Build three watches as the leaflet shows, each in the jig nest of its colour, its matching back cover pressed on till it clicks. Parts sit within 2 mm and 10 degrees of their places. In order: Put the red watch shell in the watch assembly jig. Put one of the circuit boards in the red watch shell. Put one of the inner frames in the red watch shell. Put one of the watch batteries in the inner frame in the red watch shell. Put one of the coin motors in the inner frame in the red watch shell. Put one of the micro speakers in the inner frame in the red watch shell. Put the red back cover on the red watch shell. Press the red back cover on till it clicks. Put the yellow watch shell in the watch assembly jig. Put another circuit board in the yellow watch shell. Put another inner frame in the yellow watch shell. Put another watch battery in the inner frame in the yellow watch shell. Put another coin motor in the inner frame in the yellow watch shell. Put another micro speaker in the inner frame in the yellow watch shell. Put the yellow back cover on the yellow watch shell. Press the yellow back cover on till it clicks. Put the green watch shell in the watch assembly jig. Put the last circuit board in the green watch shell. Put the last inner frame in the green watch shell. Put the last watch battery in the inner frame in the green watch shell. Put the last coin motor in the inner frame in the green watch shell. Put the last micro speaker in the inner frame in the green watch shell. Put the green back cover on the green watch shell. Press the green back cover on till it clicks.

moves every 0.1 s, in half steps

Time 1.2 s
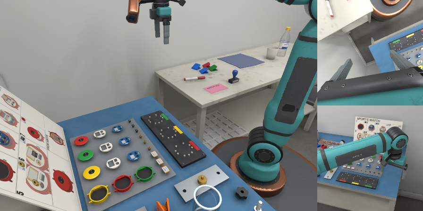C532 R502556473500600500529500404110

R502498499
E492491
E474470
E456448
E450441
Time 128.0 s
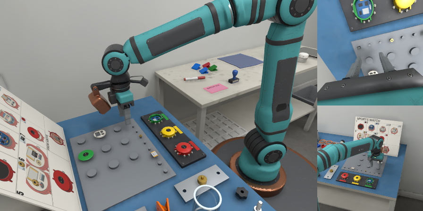C532 R463612406500600500548500412052

R368506442
R378514448
R410526460
R444536474
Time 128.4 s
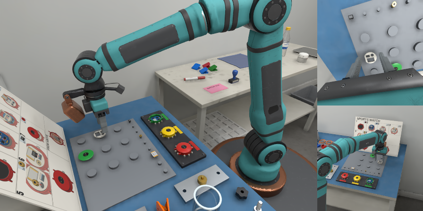C532 R445615398501600500548500412052

R473536487
R491530495
R498522499
R502514501
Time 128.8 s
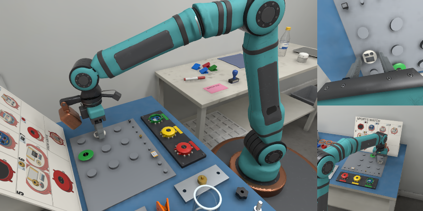C532 R443620397500600500548500412052

hold
hold
hold
hold
R501498498500500500485
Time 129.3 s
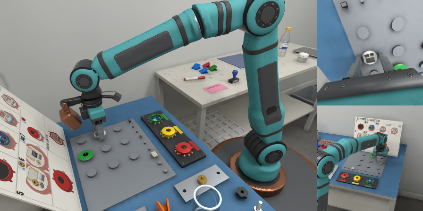C532 R442620397500600500548500412052

hold
R502498501
R502498501
hold
R503498499500500500497
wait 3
R502486501
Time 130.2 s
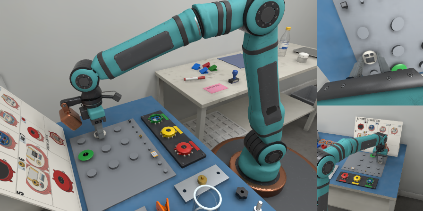C532 R443620397500600500548500412039

R505472503
R527454510
R552444521
R590454535
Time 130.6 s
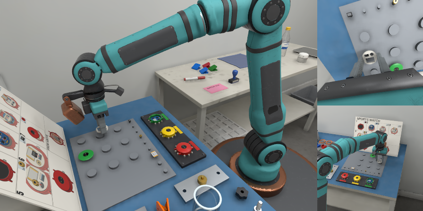C532 R447614399500600500548500412039

R617470548
R636486556
R643494559
R647496561
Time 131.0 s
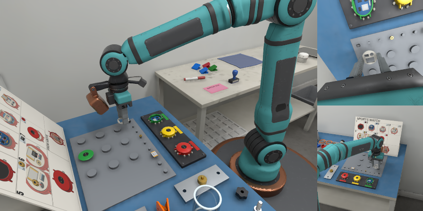C532 R467612407500600500548500412039

R647498560
R640502556
R629508552
R597520539
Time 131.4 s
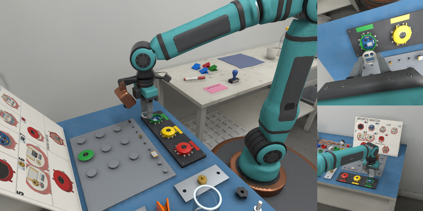C532 R488613416500600500548500412039

R565528526
R535530515
R517524507
R508516502
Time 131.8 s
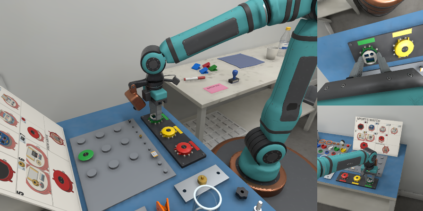C532 R494617418500600500548500412039

R502510501
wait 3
R503498499
hold
hold
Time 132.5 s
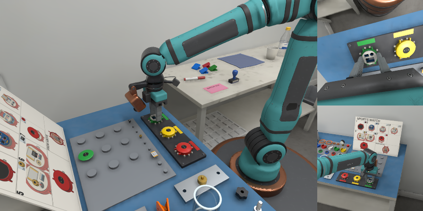C532 R494618418500600500548500412039

R502498501500500500509
hold
hold
hold
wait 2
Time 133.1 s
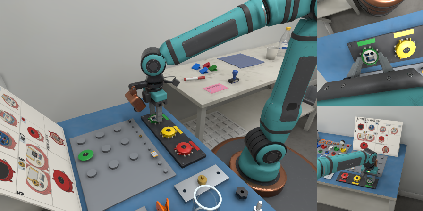C532 R494618419500600500548500412048

R501488498499500502482
R501478494
R500464475
R500458450
